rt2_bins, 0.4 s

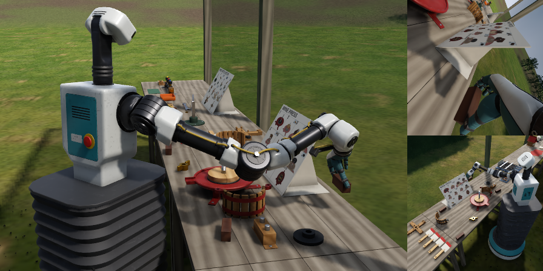R 514 -620 110, 21 -23 -95, 75 66 0, 88, tips 15 -11 123, 21 92 125, 4 93 125, -12 86 122, -28 87 109. Base. Camera -929 -1054 684, 79 55 -28, 57 -82 -1

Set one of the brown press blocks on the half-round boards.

0 128 128 162 128 128 128 61 128 128 128 128 128 128 128 128 128 128 128 128 128 128 128 128 128 128
